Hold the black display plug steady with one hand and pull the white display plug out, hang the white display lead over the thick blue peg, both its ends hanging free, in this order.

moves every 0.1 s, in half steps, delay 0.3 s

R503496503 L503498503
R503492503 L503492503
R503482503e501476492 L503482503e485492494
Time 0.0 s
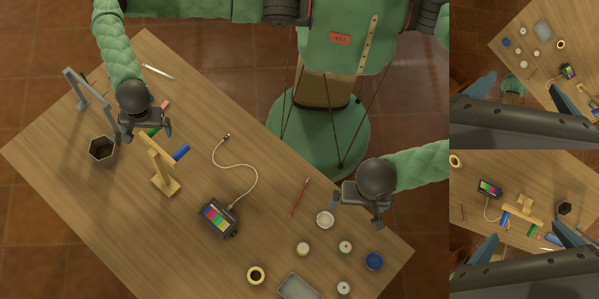C567 R428840410500600500400500509110e396827525 L568826347500600500400500509110e686788393

R504468501e501460492 L503468503e486476492
R503454503e501446492 L503456503e486464492
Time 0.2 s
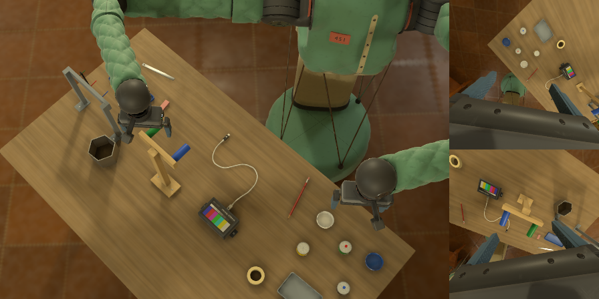C567 R428839410500600500400500509110e396827525 L568826347500600500400500509110e686788393

R503446503e501442492 L503446503e483460493
R503444503e502442490 L504444501e483462495
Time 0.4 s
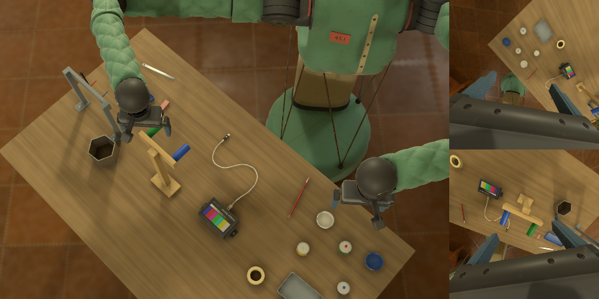C567 R428836410500600500400500509110e396824525 L568823347500600500400500509110e686785393

R504454501e501448492 L504454501e483466493
R504454501e501448492 L502456501e483464493
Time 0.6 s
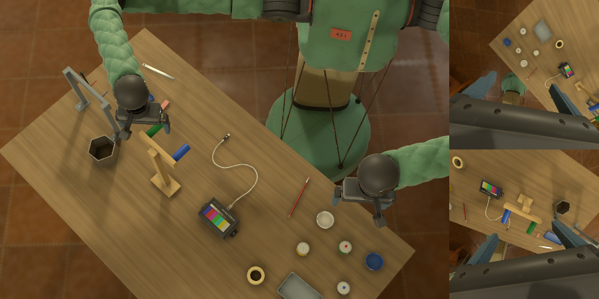C567 R428831410500600500400500509110e396819525 L568817348500600500400500509110e686780393

R502456501e501448492 L501456503e483466493
R501458503e501450492 L503458503e486468492
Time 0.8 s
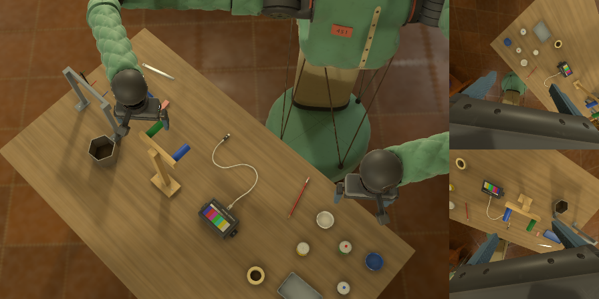C567 R428826410500600500400500509110e396814525 L568812348500600500400500509110e686775393

R503456503e500450494 L503458503e486466492
R505452504e501446492 L503456503e485464494
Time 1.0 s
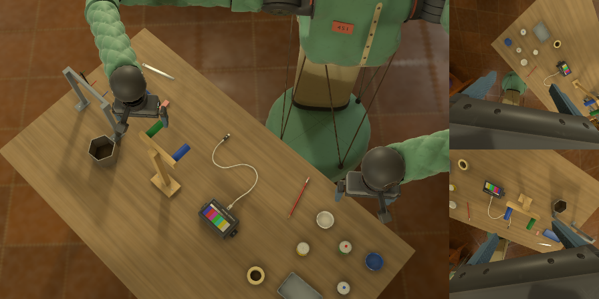C567 R428821410500600500400500509110e396810525 L568807347500600500400500509110e685771393

R505456504e501450492 L503458503e485466494
R503458503e501450492 L504458501e486468492
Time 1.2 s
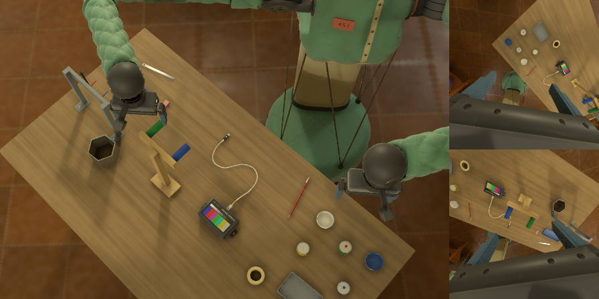C567 R428817410500600500400500509110e396805525 L568803347500600500400500509110e686766393

R503464503e500450494 L504464501e486470492
R504472501e500456494 L503474503e487474490
